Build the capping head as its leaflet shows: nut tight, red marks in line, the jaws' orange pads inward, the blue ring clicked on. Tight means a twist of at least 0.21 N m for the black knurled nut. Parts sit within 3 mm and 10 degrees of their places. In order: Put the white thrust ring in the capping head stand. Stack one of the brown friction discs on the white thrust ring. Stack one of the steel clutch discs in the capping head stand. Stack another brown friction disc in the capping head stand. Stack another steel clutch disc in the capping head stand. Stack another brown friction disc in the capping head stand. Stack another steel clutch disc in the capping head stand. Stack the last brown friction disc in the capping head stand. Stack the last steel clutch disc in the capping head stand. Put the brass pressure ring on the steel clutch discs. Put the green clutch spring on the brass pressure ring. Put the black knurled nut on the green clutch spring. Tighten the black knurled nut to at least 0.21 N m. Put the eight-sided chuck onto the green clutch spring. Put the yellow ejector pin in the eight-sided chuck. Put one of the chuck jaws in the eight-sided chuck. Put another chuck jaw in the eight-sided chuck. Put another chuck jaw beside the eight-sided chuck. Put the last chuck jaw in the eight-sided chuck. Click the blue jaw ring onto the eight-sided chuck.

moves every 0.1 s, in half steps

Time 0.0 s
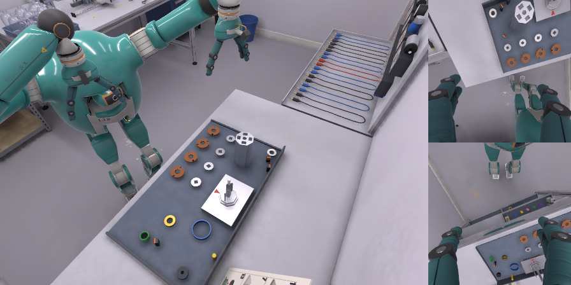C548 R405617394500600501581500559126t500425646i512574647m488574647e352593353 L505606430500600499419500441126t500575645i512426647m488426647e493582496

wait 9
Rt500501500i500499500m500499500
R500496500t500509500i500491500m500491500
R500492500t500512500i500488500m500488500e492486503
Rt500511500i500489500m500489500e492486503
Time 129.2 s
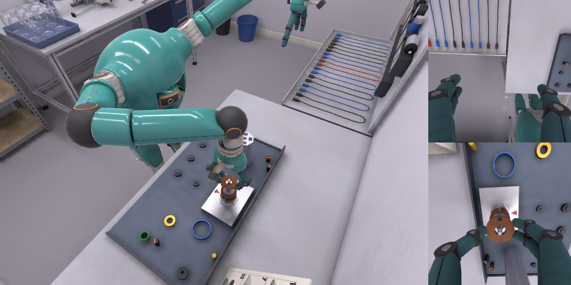C548 R502651345500600500417500555041t500470645i512529646m488529646e427590344 L569606477500600499444500417126t500575645i512426647m488426647e536582536

R500526500
R500528500
R500526500
R500524500
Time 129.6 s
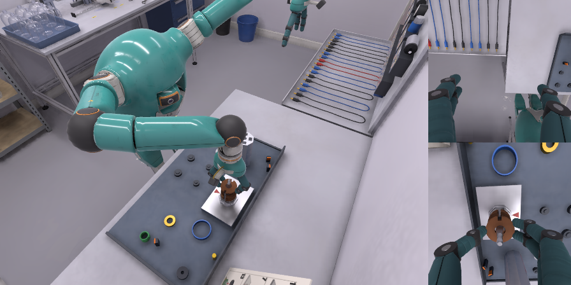C548 R503656345500600501417500555041t500470645i512529646m488529646e428592343 L569606477500600499444500417126t500575645i512426647m488426647e536582536

R500522500
R500516500
R500508500
hold
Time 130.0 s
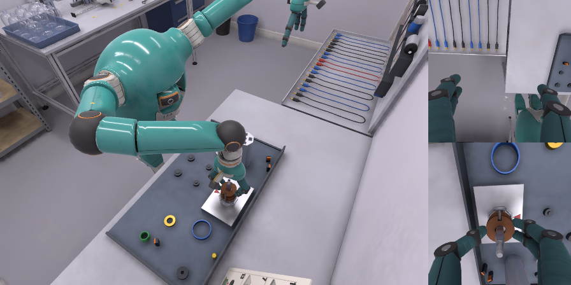C548 R502660345500600501417500555041t500470645i512529646m488529646e428593342 L569606477500600499444500417126t500575645i512426647m488426647e536582536

R500500500
hold
Rt500513497i500491498m500490498
Rt500504499i500497499m500497499
Rt500499500i500501500m500501500
Rt500498500i500502500m500502500
Rt500497500i500503500m500503500
Rt500496500i500504500m500504500
Rt500496500i500504500m500504500
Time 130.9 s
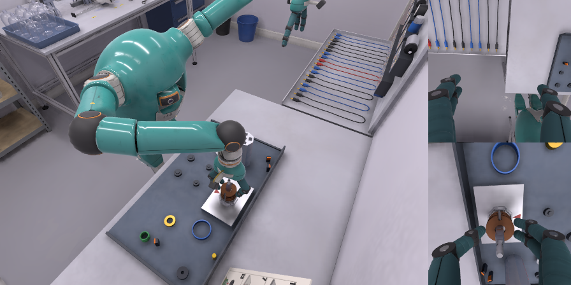C548 R503660345500600501417500555049t500466645i512532646m488532646e428593342 L569606477500600499444500417126t500575645i512426647m488426647e536582536

hold
Ri500502500m500502500
hold
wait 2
R500490500t500505500i500495500m500495500
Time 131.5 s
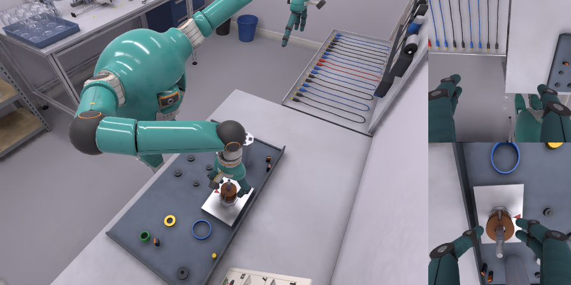C548 R502660345500600501417500555054t500464645i512535646m488535646e428593342 L569606477500600499444500417126t500575645i512426647m488426647e536582536

R500474500
R500450500t500505500
R499430506e500468513
R497424528500502500500t500507498i500495499m500495499
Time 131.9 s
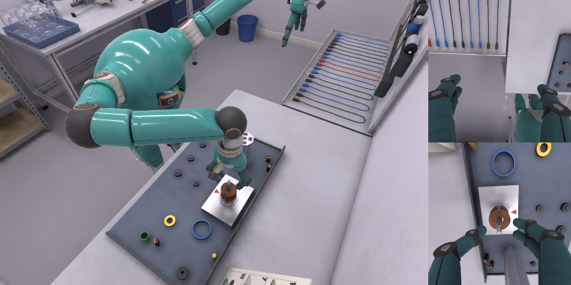C548 R502648346501600501417500556044t500469645i512530646m488530646e427589344 L569606477500600499444500417126t500575645i512426647m488426647e536582536

R495428554500506500500t500502500i500499500m500499500
R492452577500518500500t500506499i500496499m500496499
R490480592499532502500t500497501i500501501m500501501
R489496598502540501500t500497501
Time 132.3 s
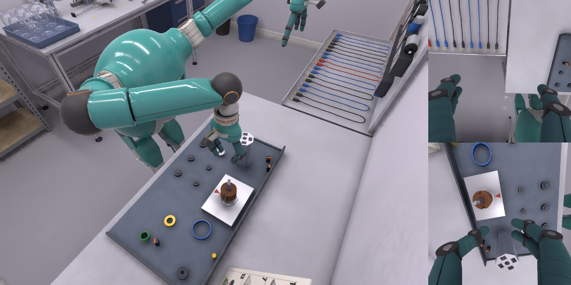C548 R500639364500600500428500569039t500472645i512528646m488528646e427583347 L568606477500600499444500417126t500575645i512426647m488426647e536582536

R488500600502546501500
R489502598502550501500e515470524
R488506600502552501500e519468528
R490526589502552501500e524480524
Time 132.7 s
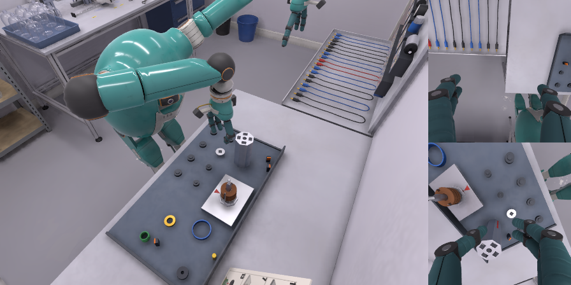C548 R498640385500600500458500591042t500470646i512529647m488529647e430576352 L568606477500600499444500417126t500575645i512426647m488426647e536582536

R493552573502552501500e528492519
R497576546503550499500e528506510
R499590520503546499500e524516501
R499592506502540501500
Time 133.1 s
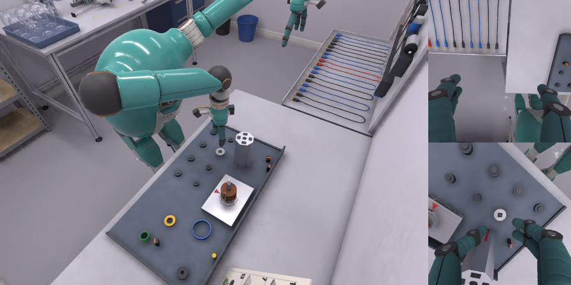C548 R497658394500600500493500600042t500470646i512529647m488529647e436577355 L569606477500600499444500417126t500575645i512426647m488426647e536582536

R500580500502532501500
R500558500501522498500
R500536500501512498500
R500516500500504500500
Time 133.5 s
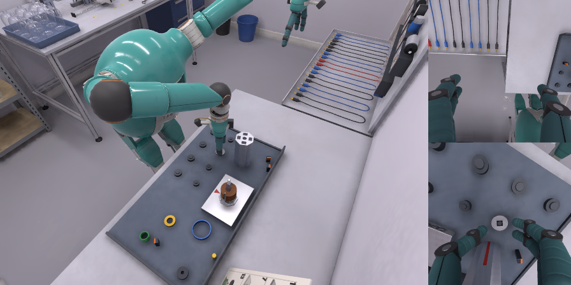C548 R497669394500600500507500600042t500470646i512529647m488529647e440581354 L569606477500600499444500417126t500575645i512426647m488426647e536582536

hold
hold
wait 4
R500504500
R499512497
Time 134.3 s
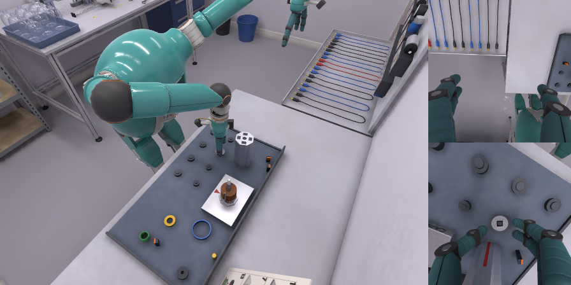C548 R497669394500600500507500600042t500470646i512529647m488529647e440581354 L569606477500600499444500417126t500575645i512426647m488426647e536582536

R499522497
R500528500
R500524500
R500516500
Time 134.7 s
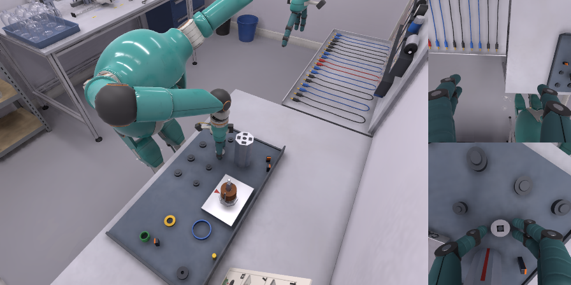C548 R497674393500600500507500600042t500470646i512529647m488529647e442584354 L569606477500600499444500417126t500575645i512426647m488426647e536582536

R500508500
hold
hold
Rt500505500i500495500m500495500
Rt500511500i500488500m500488500
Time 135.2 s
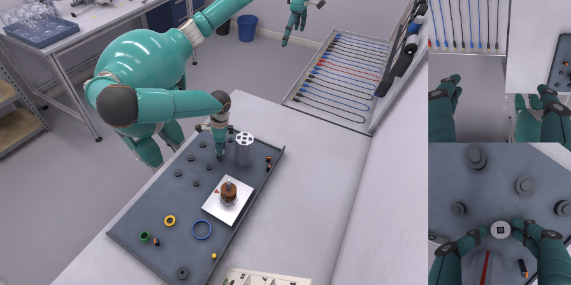C548 R497675393500600500507500600041t500471646i512528647m488528647e442584354 L569606477500600499444500417126t500575645i512426647m488426647e536582536

Rt500504499i500497499m500497499
Rt500503500i500497500m500497500
Rt500503499i500498499m500497499
Rt500509498i500493499m500493499
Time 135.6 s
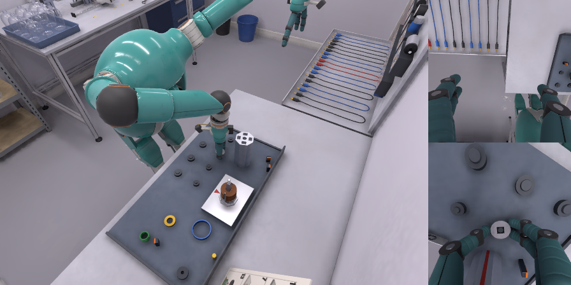C548 R497675393500600500507500600029t500476646i512523647m488523647e442584354 L569606477500600499444500417126t500575645i512426647m488426647e536582536

Rt500513496i500490497m500490497
Rt500514495i500489497m500489497
hold
Rm500489497
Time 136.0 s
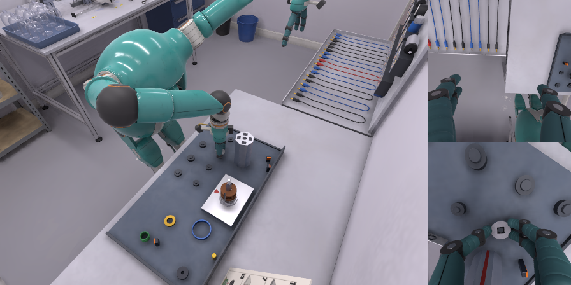C548 R497675393500600500507500600026t500479645i512521646m488522646e442584353 L569606477500600499444500417126t500575645i512426647m488426647e536582536

Rt500512496
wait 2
R500488500
R500472500500498500500
R500448496500490500500
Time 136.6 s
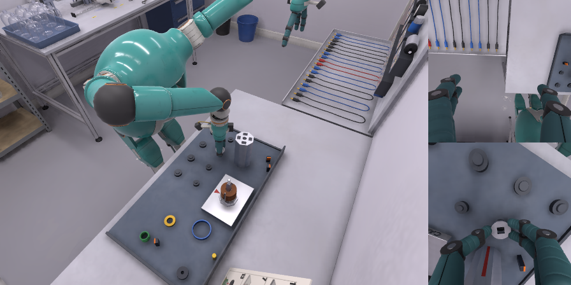C548 R497671393500600500505500600026t500479645i512521646m488522646e441583354 L569606477500600499444500417126t500575645i512426647m488426647e536582536

R501426489500478500500
R503412477498466499500e465472498
R504410462498458499500e464478495
R505420442500450500500e464492488
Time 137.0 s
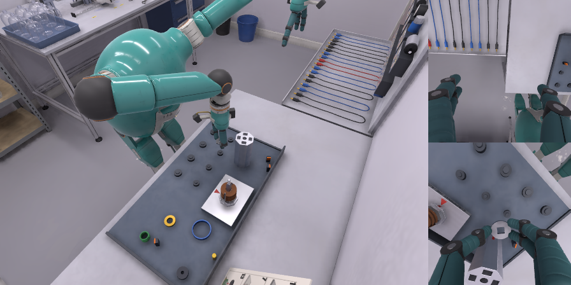C548 R498652387501600500478500598026t500479645i512521646m488522646e434578352 L568606478500600499444499417126t500575645i512426647m488426647e536582536

R507438427499446502500
R510454412497444501500
R510470404497444501500
R510486399500446500500
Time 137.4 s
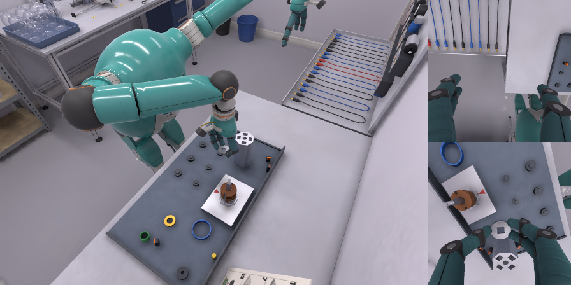C548 R500643367500600500441500580026t500479645i512521646m488522646e428581348 L569606477500600499444500417126t500575645i512426647m488426647e536582536

R511494397498448499500
R509500405498456499500
R509500419497464501500
R506500440497476501500
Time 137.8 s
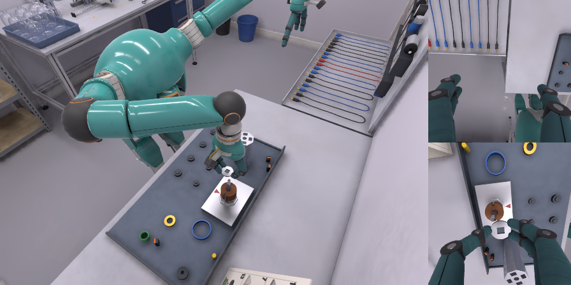C548 R502643348500600500419500559026t500479645i512521646m488522646e427586345 L569606477500600499444500417126t500575645i512426647m488426647e536582536

R505500464498486499500
R502500483
R500500496
hold
hold
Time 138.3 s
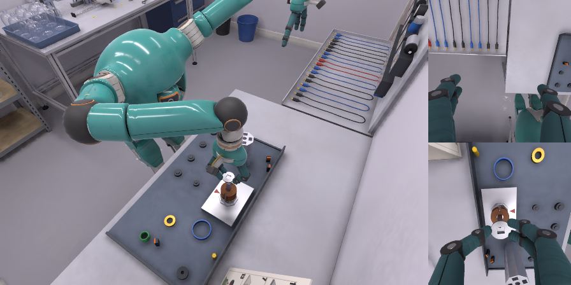C548 R502643345500600500417500555026t500479645i512521646m488522646e427587345 L569606477500600499444500417126t500575645i512426647m488426647e536582536

hold
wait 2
R503508499501504503500
R503516499502508505500
R503528499502508505500e512502504
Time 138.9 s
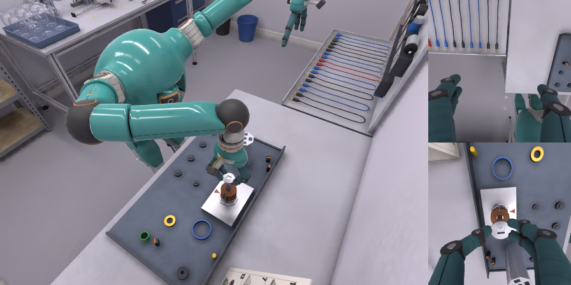C548 R502645345498600501419498558026t500479645i512521646m488522646e428588345 L568606477500600499444500417126t500575645i512426647m488426647e536582536

R503534499
R500532500
R500528500
R500526500
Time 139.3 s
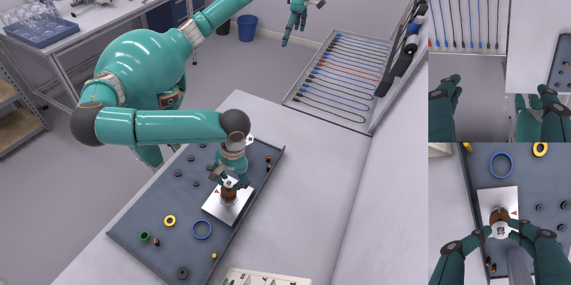C548 R503652345497600501420497559026t500479645i512521646m488522646e429589344 L568606477500600499444500417126t500575645i512426647m488426647e536582536

R500526500
R500522500
R500516500
R498508499
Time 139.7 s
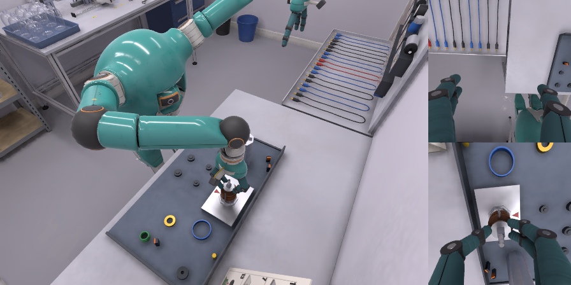C548 R503656345497600501420497559026t500479645i512521646m488522646e430591344 L569606477500600499444500417126t500575645i512426647m488426647e536582536

R500504500
hold
R500500500
Ri500491497
Rt500503501i500499501m500497500
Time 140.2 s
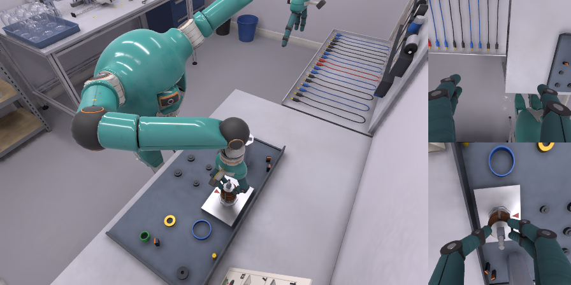C548 R503657345497600501420497559026t500479645i512521646m488522646e429591344 L569606477500600499444500417126t500575645i512426647m488426647e536582536

Rt500483506i500516505m500513504
Rt500464504i500541503m500535504
Rt500457501i500547499m500541501
Rt500464496i500532497m500533498
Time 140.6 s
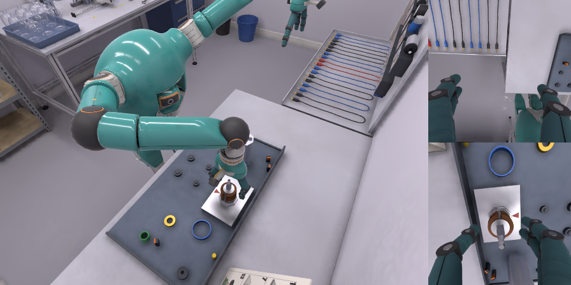C548 R503657345497600501420497559088t500447651i512554651m488550651e429591344 L569606477500600499444500417126t500575645i512426647m488426647e536582536

Rt500478495i500519496m500521496
Rt500492497i500509497m500514496
Rt500495498
R498500499t500502499i500498499m500499499
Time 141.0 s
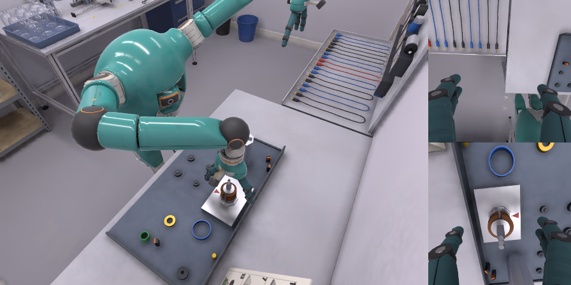C548 R503657345497600501420497559126t500427646i512573647m488573647e429591344 L569606477500600499444500417126t500575645i512426647m488426647e536582536

R488500496t500510499i500488500m500489500
R474500493t500511500i500488500m500488500
R451500486t500510499i500489499m500490499
R428500478500502500500t500507499i500489499m500490499
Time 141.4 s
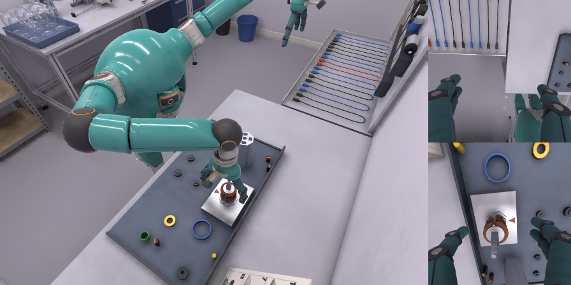C548 R497657343497600501420497559105t500438646i512560647m488560647e423591342 L569606477500600499444499417126t500575645i512426647m488426647e536582536

R410500473t500506500i500488500m500489500
R404500472499502497500t500505500i500487500m500488500
R402500472t500506500i500487495m500488497
R402502472500502500500t500508500i500488491m500488493
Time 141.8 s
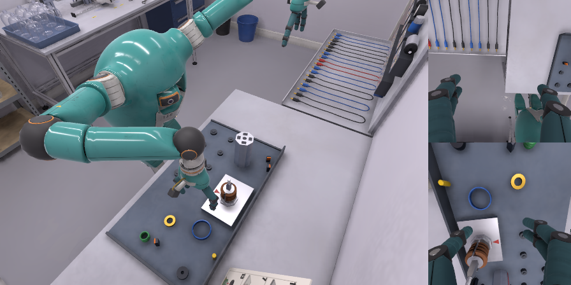C548 R476657337499600500420499560083t500445646i512544645m488546646e402593339 L568606477500600499444499417126t500575645i512426647m488426647e536582536

R404516472500504500500t500509500i500487485m500487486
R414536475t500509498i500490489m500488487
R439556484500502500500t500509494i500497493m500496493
R465568489t500509491i500498498m500497497
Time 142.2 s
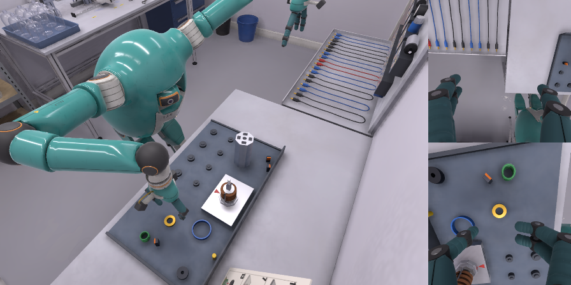C548 R458664332500600500422500562058t500456643i512531631m488531632e384598339 L568606477500600499444499417126t500575645i512426647m488426647e536582536

R485556494t500511487e491506500
R496536500t500509494i500497499m500499499e500498500
R500516500t500503502i500495498m500497498
Rt500497503i500499500m500499499
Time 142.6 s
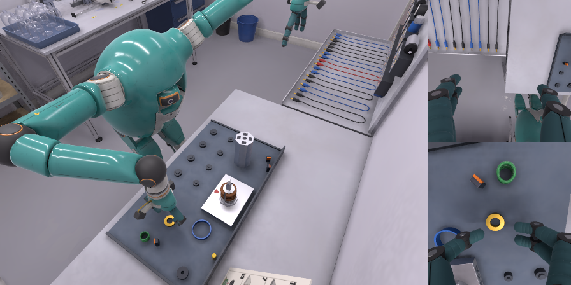C548 R456673331500600500422500562045t500467634i512528630m488530631e384598339 L569606477500600499444500417126t500575645i512426647m488426647e536582536

Rt500501495i500501501
Rt500503493i500502501
Rt500501497i500499500m500499500
Rt500503500i500497499m500496500
Rt500499500i500500499m500499500
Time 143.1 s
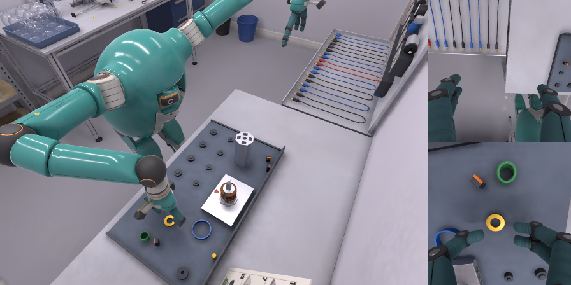C548 R456673331500600500422500562043t500468631i512528630m488528630e384598339 L569606477500600499444500417126t500575645i512426647m488426647e536582536

Rt500502498i500499500m500499500
Ri500502501m500503501
Rt500501499
Rm500502500
Ri500501500
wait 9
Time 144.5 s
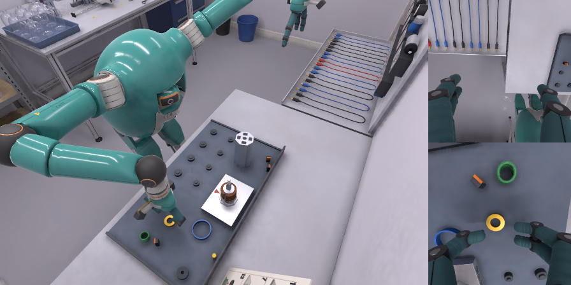C548 R456673331500600500422500562043t500470629i512529631m488529630e384598339 L569606477500600499444500417126t500575645i512426647m488426647e536582536

R500506496
R502512492
R502524488
R503532486498502499500
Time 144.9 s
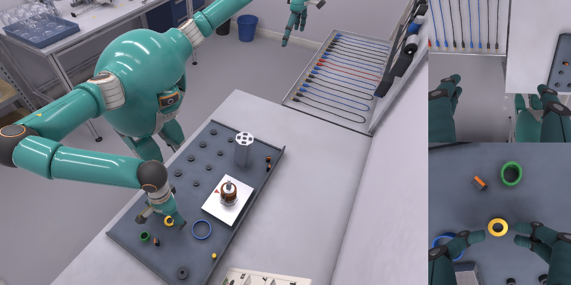C548 R457677329500600500422500562043t500470629i512529631m488530630e385599339 L569606477500600499444500417126t500575645i512426647m488426647e536582536

R503528490
R499518497
R500508500
hold
R500502500
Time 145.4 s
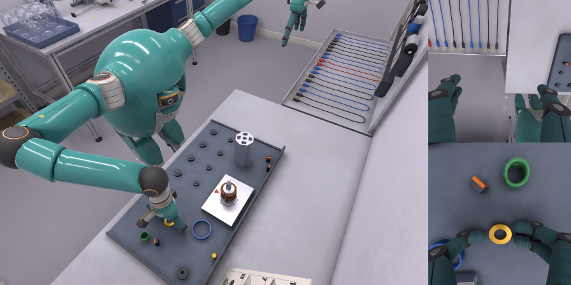C548 R457680328500600499422500563042t500470629i512529630m488529630e386600338 L568606478500600499444500417126t500575645i512426647m488426647e536582536

hold
hold
R500504500i500501501m500500501
R500506500
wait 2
Rt500509500i500492501m500492501
Rt500502500i500500501m500500501
Rt500503499i500498500m500498500
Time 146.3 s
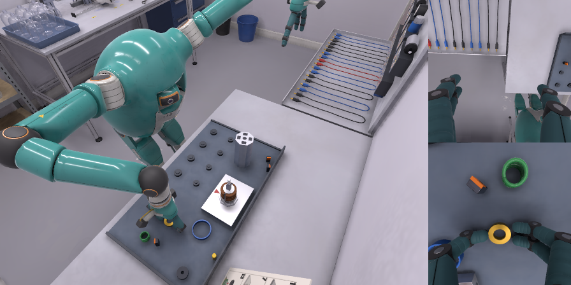C548 R456680328500600500422500563036t500474629i512527630m488527630e386600338 L568606478500600499444500417126t500575645i512426647m488426647e536582536

Rt500504498i500496499m500496499
Rt500506498i500494499m500494499
Ri500495499m500495499
Rt500503499i500496499m500496499
R501504498t500503499i500496499m500496499
hold
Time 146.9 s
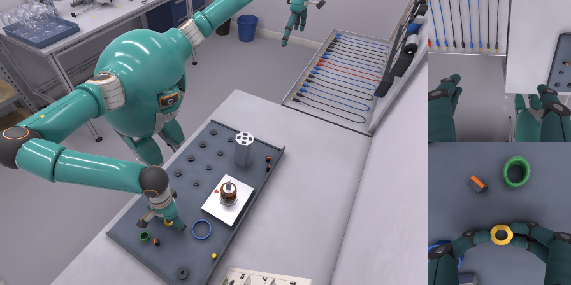C548 R457680328500600499422500563028t500479628i512523629m488523629e386600338 L568606478500600499444500417126t500575645i512426647m488426647e536582536

Rt500503499i500496500m500496500
hold
Ri500495500m500495500
Rt500504499
R501498498i500495499
R501486498m500495499
R503462499t500505498i500495498
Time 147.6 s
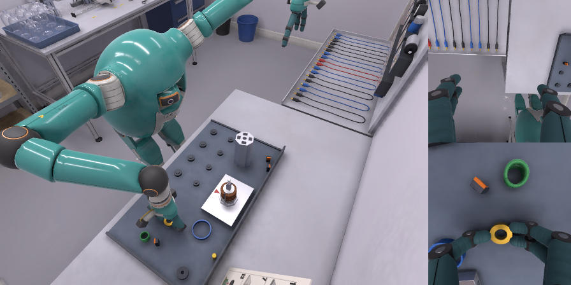C548 R457678328500600500422500563027t500478628i512522630m488522630e385600338 L569606477500600499444500417126t500575645i512426647m488426647e536582536

R504432502500498500500
R509412505
R522404509500496500500
R540408514502496501500
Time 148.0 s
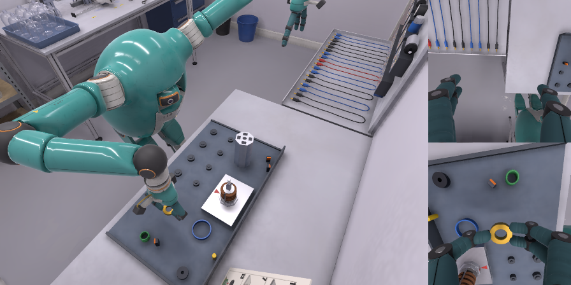C548 R460659330501600499421501561027t500479628i512522630m488522630e385597339 L568606477500600499444500417126t500575645i512426647m488426647e536582536

R559418522502496501500e556466500
R576438528500496500500
R589454533500494500500
R595474534500494500500
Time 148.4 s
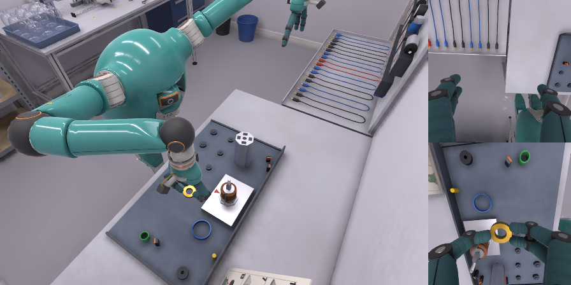C548 R478646336500600500419500558027t500479629i512522630m488522630e400590340 L569606478500600499444500417126t500575645i512426647m488426647e536582536

R598488533500496500500
R595498534500496500500
R587500532e585490519
R570500525e569490520
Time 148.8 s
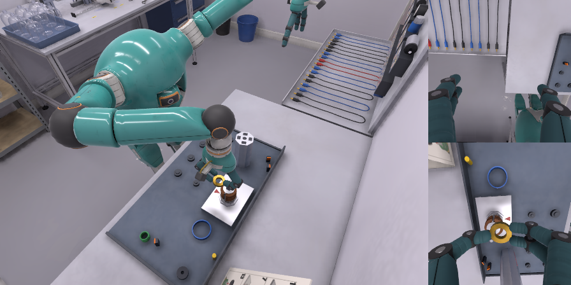C548 R497646343500600500417500556027t500479629i512522630m488522630e421588343 L569606477500600499444500417126t500575645i512426647m488426647e536582536

R547498518498498499500
R525500508
R510502503
R502500501501500498500
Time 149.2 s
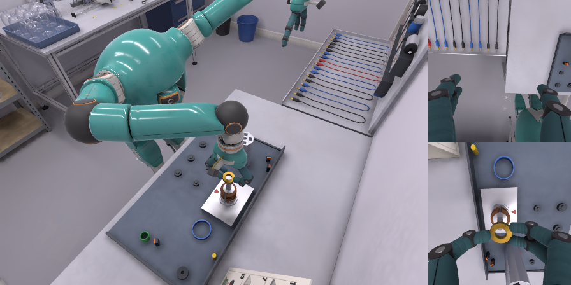C548 R502646345500600500417500556027t500479629i512522630m488522630e427587345 L569606477500600499444500417126t500575645i512426647m488426647e536582536

hold
hold
hold
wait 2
R501508498497500494500
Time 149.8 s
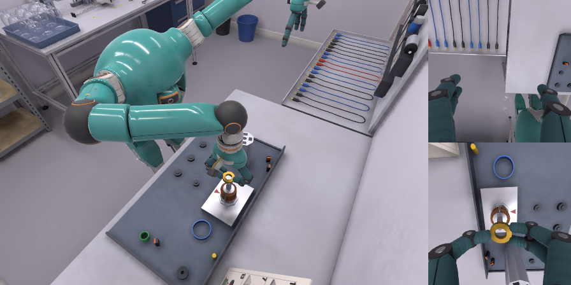C548 R502646345501600500417501556027t500479629i512522630m488522630e427587345 L569606477500600499444500417126t500575645i512426647m488426647e536582536

R501516498492500489500
R500526500493500492500
R501534503
R500532500499500497500
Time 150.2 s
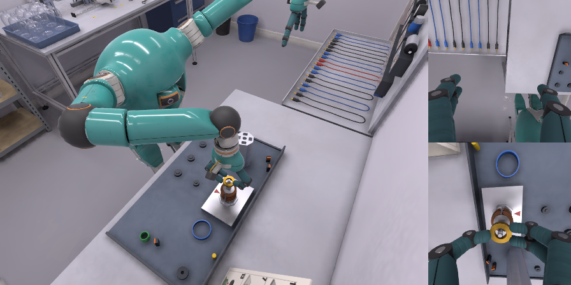C548 R503652345506600496417507555027t500479629i512522630m488522630e425589343 L569606477500600499444500417126t500575645i512426647m488426647e536582536

R501528498
R500526500
R499528502
R500524500
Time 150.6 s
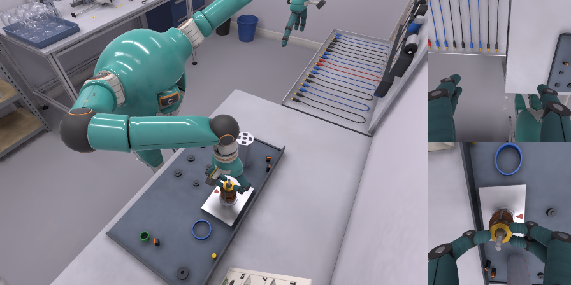C548 R503658345507600496417508556027t500479629i512522630m488522630e424591342 L569606477500600499444500417126t500575645i512426647m488426647e536582536

R500518500
hold
R500502500
R500500500
hold
Rt500505498i500495499m500495498
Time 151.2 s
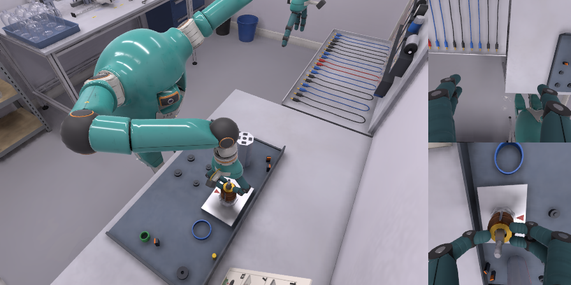C548 R503660345507600496417508555027t500479629i512522630m488522630e424592342 L569606477500600499444500417126t500575645i512426647m488426647e536582536

Rt500500505i500501505m500499503
Rt500483516i500518516m500518515
Rt500459519i500540518m500540518
Rt500454511i500547510m500546511
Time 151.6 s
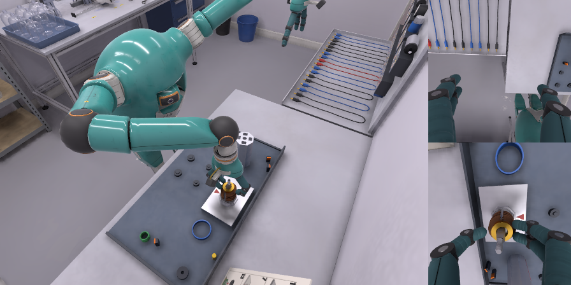C548 R503659345507600496417508556059t500462645i512537645m488538645e424591342 L568606478500600499444500417126t500575645i512426647m488426647e536582536

Rm500533503
Rt500485498
Rt500491498i500506498m500507498
Rm500504499
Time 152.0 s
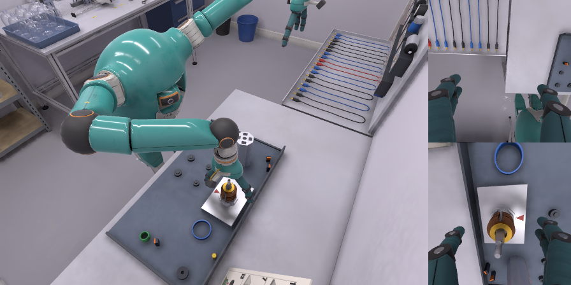C548 R503660345507600496417508555126t500428646i512572647m488571647e424592342 L569606477500600499444500417126t500575645i512426647m488426647e536582536

Ri500502500
R498500499t500504500i500495500m500496500
R489500494500498500500t500513500i500487500m500488500
R474500489502496501500i500488500m500488500
